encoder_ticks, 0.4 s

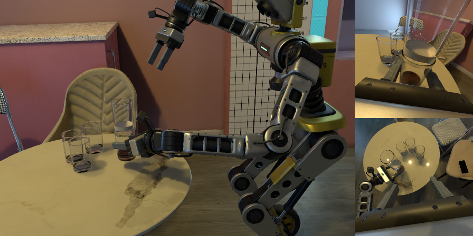R joints 115 -8 -90 65 -92 78 -124, 514 147 1027, 51 18 -84, 34 -94 0, 82. L joints 31 39 -14 72 103 -50 115, 622 287 814, 71 -66 -26, -68 -73 0, 60. Torso joints 281. Camera 499 1330 1287, -4 -93 -36, -100 5 -3
3360,1955,1023,2784,997,2938,635,82,2402,2488,1890,2863,3215,1484,3359,60,281

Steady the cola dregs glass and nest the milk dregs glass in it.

3360,1956,1023,2785,996,2938,636,82,2407,2509,1907,2820,3123,1637,3468,52,281
